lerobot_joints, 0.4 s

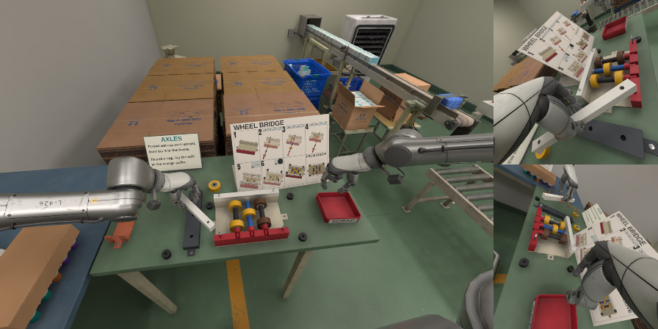R joints 72 97 -97 126 102 -24 -25, 500 -375 153, 0 0 -100, 56 83 0, 18, tips 15 27 134, 16 75 136, 7 47 80, -11 43 71. L joints 65 61 -87 126 44 -41 43, 551 107 123, 0 1 -100, -60 80 1, 15, tips 16 -35 134, 26 -67 135, 7 -67 135, -11 -46 60. Torso joints 802. Base. Camera 136 -16 665, 71 -13 -69, -18 -98 0
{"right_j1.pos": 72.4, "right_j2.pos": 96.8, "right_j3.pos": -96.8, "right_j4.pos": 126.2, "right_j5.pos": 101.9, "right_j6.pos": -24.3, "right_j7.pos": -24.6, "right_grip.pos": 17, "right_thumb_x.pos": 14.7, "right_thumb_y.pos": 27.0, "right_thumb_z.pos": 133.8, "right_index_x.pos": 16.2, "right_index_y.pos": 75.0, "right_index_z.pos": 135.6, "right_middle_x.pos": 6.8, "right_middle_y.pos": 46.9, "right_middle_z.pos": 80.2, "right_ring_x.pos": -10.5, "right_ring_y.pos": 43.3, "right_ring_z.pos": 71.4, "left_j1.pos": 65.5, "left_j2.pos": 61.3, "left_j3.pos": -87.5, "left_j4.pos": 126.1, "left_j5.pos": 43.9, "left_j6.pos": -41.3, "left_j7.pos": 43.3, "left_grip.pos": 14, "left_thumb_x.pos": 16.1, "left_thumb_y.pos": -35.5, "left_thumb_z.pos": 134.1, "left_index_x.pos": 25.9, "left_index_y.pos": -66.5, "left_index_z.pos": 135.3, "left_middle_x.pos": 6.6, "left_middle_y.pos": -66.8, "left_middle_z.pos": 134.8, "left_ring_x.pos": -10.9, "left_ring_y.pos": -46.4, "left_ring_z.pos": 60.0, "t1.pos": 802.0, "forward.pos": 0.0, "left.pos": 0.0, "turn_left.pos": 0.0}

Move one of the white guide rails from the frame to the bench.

{"right_j1.pos": 73.1, "right_j2.pos": 96.8, "right_j3.pos": -97.4, "right_j4.pos": 126.4, "right_j5.pos": 101.9, "right_j6.pos": -24.3, "right_j7.pos": -24.5, "right_grip.pos": 17, "right_thumb_x.pos": 14.2, "right_thumb_y.pos": 27.0, "right_thumb_z.pos": 133.7, "right_index_x.pos": 16.1, "right_index_y.pos": 74.3, "right_index_z.pos": 135.5, "right_middle_x.pos": 6.8, "right_middle_y.pos": 47.0, "right_middle_z.pos": 80.4, "right_ring_x.pos": -10.6, "right_ring_y.pos": 43.2, "right_ring_z.pos": 71.5, "left_j1.pos": 77.6, "left_j2.pos": 66.5, "left_j3.pos": -95.5, "left_j4.pos": 113.7, "left_j5.pos": 93.9, "left_j6.pos": -28.1, "left_j7.pos": -15.2, "left_grip.pos": 0, "left_thumb_x.pos": 18.1, "left_thumb_y.pos": -62.3, "left_thumb_z.pos": 123.9, "left_index_x.pos": 23.6, "left_index_y.pos": -52.6, "left_index_z.pos": 130.3, "left_middle_x.pos": 5.9, "left_middle_y.pos": -53.9, "left_middle_z.pos": 128.9, "left_ring_x.pos": -10.9, "left_ring_y.pos": -46.4, "left_ring_z.pos": 59.9, "t1.pos": 801.2, "forward.pos": 0.0, "left.pos": 0.0, "turn_left.pos": 0.0}
